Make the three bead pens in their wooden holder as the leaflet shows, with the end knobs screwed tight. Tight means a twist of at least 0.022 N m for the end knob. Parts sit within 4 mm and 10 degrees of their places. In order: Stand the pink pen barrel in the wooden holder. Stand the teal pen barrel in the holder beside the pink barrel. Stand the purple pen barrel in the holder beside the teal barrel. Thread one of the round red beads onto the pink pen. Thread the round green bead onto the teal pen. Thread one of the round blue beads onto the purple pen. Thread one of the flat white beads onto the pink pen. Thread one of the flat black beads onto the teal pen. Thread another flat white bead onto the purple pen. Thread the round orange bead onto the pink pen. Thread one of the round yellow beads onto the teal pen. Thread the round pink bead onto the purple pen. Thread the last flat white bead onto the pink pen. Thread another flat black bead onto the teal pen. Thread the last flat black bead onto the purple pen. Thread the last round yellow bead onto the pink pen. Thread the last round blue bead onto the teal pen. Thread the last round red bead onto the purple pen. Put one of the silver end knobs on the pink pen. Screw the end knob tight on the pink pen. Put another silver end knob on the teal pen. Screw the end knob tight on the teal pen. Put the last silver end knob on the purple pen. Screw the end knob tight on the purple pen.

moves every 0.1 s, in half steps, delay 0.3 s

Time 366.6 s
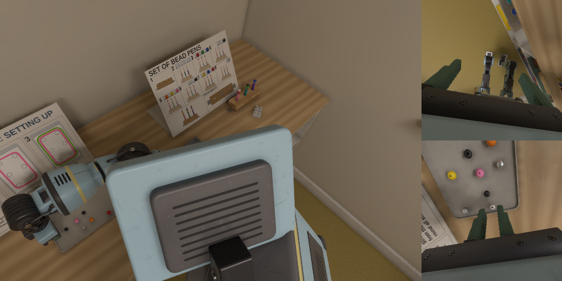C556 R394733304500600500569500428021e458684348 L468678234500600500505500600110e468641159

R499534497
R500528500
R500516500
hold
hold
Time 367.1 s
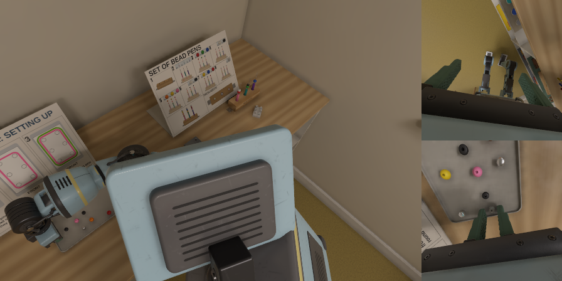C556 R393739303500600500569500428021e458688346 L468678233500600500505500600110e468641159

R500500500500500500479
hold
hold
hold
hold
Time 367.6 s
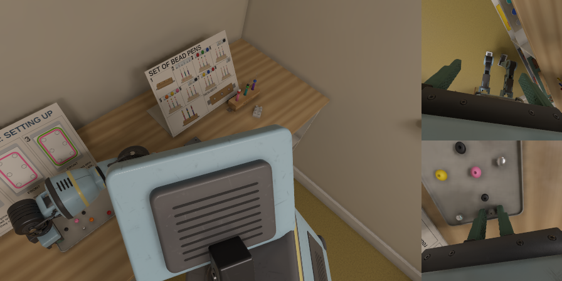C556 R393740303500600500569500428018e458688347 L468678233500600500505500600110e468641159

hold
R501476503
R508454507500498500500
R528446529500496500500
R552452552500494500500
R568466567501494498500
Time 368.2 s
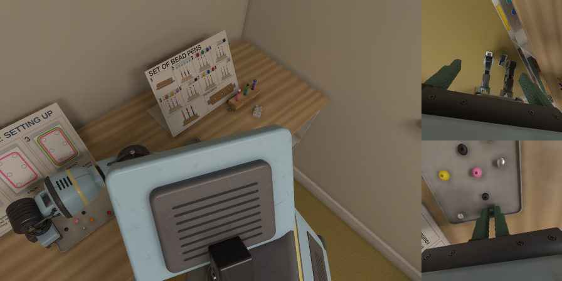C556 R393737304500600500569500428011e458687347 L468678233500600500505500600110e468641159

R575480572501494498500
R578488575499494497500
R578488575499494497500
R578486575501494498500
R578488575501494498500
